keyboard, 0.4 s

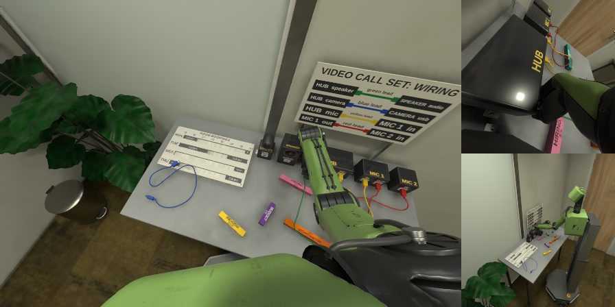R 327 752 377, -22 97 2, 81 20 -55, 7, tips 14 36 124, 23 58 125, 6 58 125, -10 41 60. Base. Head -9 57. Camera 761, 0 84 54, 100 0 0

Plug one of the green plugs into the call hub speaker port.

> a4 r29 s16 i6 q5 l2 x7 ring 0 1 -3
